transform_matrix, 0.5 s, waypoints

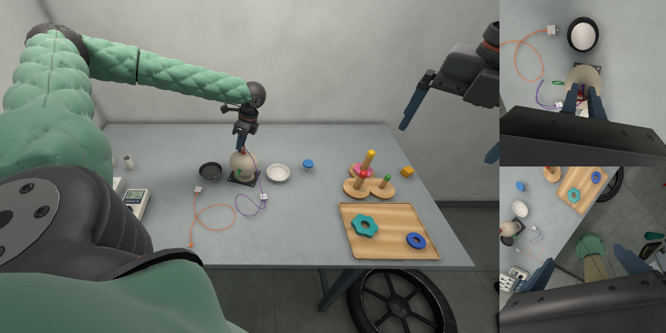R 543 13 537, 0 0 -100, 0 -100 0, 110. L 623 533 168, -19 12 -97, 94 30 -15, 19. Camera 125 57 777, 52 45 -73, 65 -76 0
right matrix: 1.000 0.000 -0.002 0.543 -0.001 -1.000 -0.002 0.013 -0.002 0.002 -1.000 0.537; gripper: 0.110
left matrix: -0.271 0.943 -0.192 0.623 0.947 0.298 0.125 0.533 0.175 -0.148 -0.973 0.168; gripper: 0.019

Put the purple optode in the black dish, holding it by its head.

right matrix: 1.000 0.000 -0.002 0.544 0.000 -1.000 -0.002 0.012 -0.002 0.002 -1.000 0.537
left matrix: -0.272 0.943 -0.192 0.620 0.946 0.298 0.125 0.535 0.175 -0.148 -0.973 0.157
